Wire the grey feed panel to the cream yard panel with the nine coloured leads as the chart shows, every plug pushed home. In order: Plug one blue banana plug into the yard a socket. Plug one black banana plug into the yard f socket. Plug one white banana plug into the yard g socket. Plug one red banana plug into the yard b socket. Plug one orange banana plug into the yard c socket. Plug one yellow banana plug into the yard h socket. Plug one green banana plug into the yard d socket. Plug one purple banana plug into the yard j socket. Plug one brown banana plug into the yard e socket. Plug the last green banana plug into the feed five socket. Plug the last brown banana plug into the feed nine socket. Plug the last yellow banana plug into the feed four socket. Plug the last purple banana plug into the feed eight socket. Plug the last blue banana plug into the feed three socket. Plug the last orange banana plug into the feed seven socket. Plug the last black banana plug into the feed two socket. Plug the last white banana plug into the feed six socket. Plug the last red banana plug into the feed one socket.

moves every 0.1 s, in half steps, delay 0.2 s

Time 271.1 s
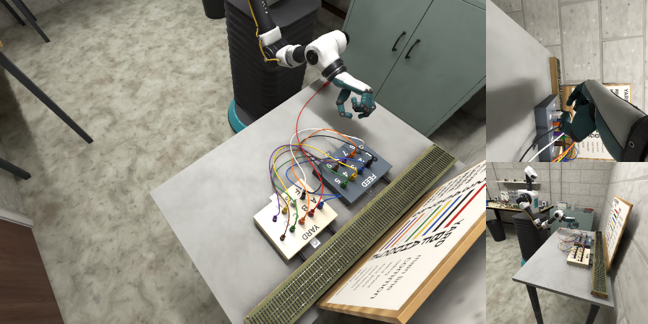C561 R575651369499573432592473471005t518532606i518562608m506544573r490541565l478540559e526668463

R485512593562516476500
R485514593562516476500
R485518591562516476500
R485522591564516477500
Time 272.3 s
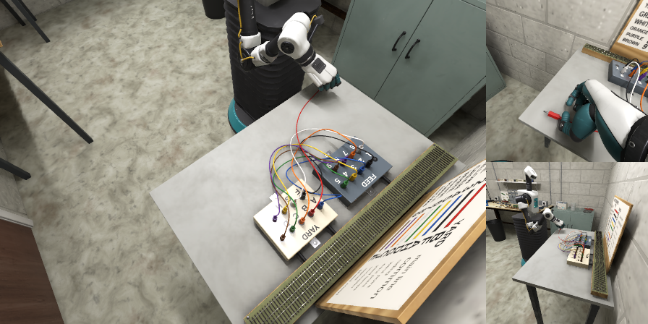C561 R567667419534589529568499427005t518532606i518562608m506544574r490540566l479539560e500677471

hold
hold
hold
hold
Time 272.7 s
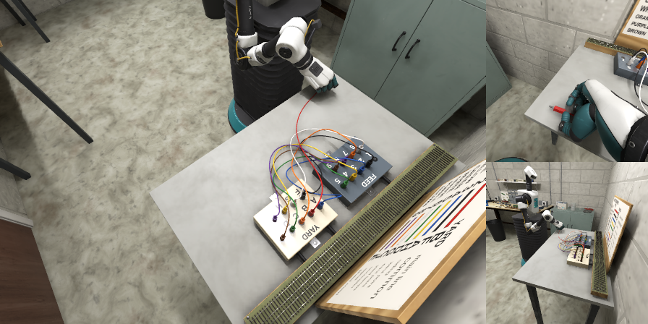C561 R567669420534588532568500427005t518532606i518562608m506544574r490540566l479539560e497677473

R501508503
R501518503
R501526503500502500500
R501524503
R500520504
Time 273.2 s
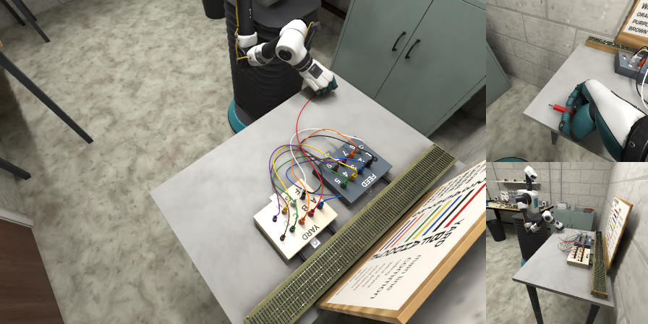C561 R567672420534588532568500427005t518532606i518562608m506544574r490540566l479539560e497678475

R501512503
R501510503500500500500
R501510503t499500501
hold
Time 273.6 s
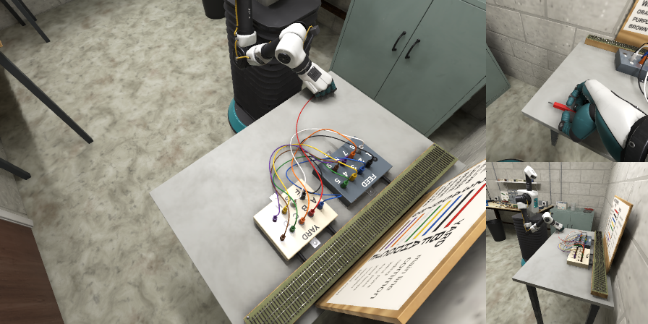C561 R567674420535588531568499426005t518533605i518561607m506544574r490540566l479539560e496678476

Ri499500501
Rt498500502
Rt499504501i500496501
hold
Ri500496501
Ri501496501
Rt499502501i501496501
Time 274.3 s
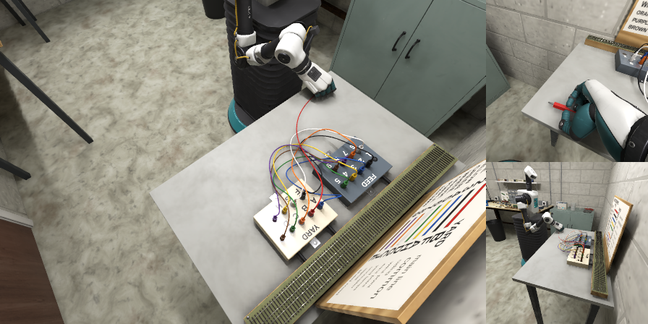C561 R567674420535588531568499426000t519536606i518558607m506544574r490540566l479539560e496679476

Rt499497500i500500501
Rt499502498i500497498m500500499r500500499l500500499
Rt500506496i501493496m500500497r500500497l500500497
Rt500510495i501490495l501500497
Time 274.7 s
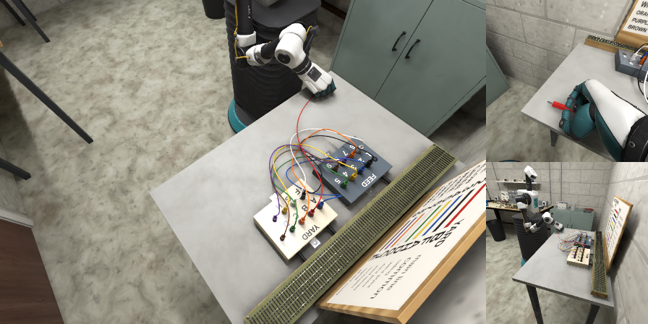C561 R567674420535588531568499426000t519536605i519556607m506544574r490540566l479539559e496679476

Ri501491496m500500497r500500497
R500504504t500510496i502491496m500500497r500500497l501501497
R500498504t500510496m500500497
R500486504m500500497r500500497
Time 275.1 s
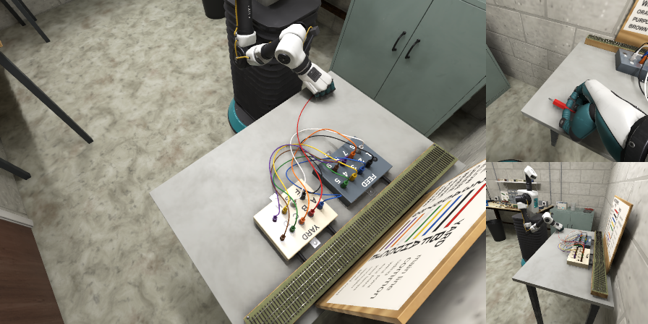C561 R567675420535588531568499426000t519537604i519554605m506544570r490540562l479539556e496679476

R501472503t500510495m500500497r500501497l500500498
R501458503t501509496i501492496m500500497l500500498
R501450503t500505498i500495498m500500497r500501497l500501498
R501458503t500504499i499496499m500500497l500501498
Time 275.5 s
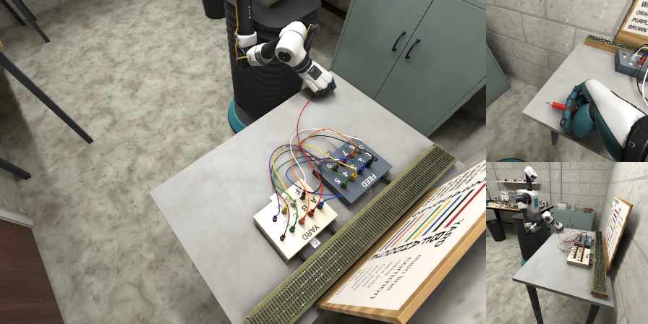C561 R567671420535588531568500426000t518538605i521554606m506544566r490541559l479540553e497678474

R501474503m500501498r500501498
Rt501505498i500495498l500501499
Rm500501499r500502499
hold
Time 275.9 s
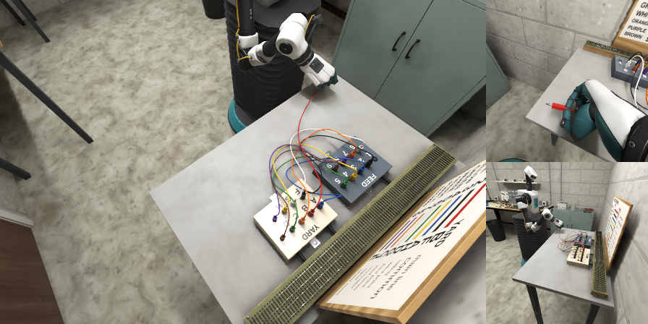C561 R567665420535588532568500426000t517538606i519554608m506545563r490542556l478541551e498677471

R502494501497500501500
R507480490491498507500
R512462472479498515500
R522450442465498526500t501506497i501494497
R531450417453498534500
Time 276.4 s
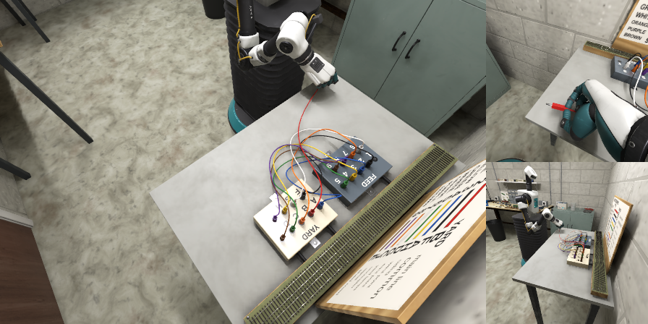C561 R568663419532590528568499427000t517538606i519554608m506545562r490543556l478542551e506676469

R537454401448496541500t501508496i501493496
R538460394445496542500t502509496i502492496
R534466393444496541500t502510495i502491495
R535472391444498541500t502511494i502490494
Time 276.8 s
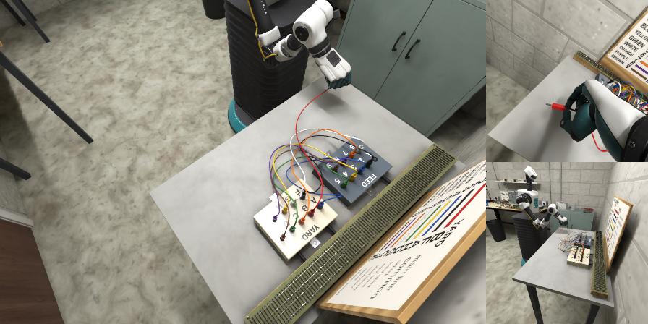C561 R573655401511599500571493429000t517538606i519553608m506545562r490543556l478542551e533666465

R536476389444498541500t501512493i500489493
R536480389444496541500t502512493
R537482387442496541500
R534486388442496539500
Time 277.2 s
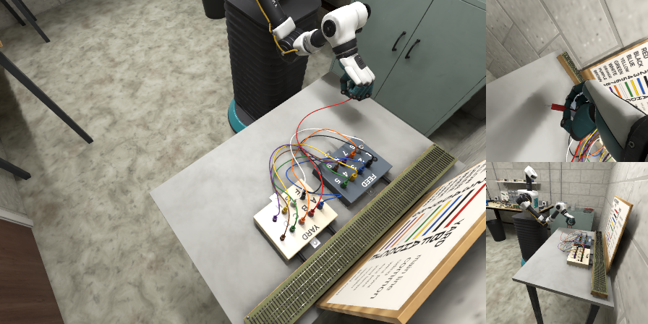C561 R579650378484592465575488435000t517539606i520553608m506545562r490543556l478542551e544657463

R533490386442496539500
R530494387442496539500
R528498399448496535500
R521504415457496530500
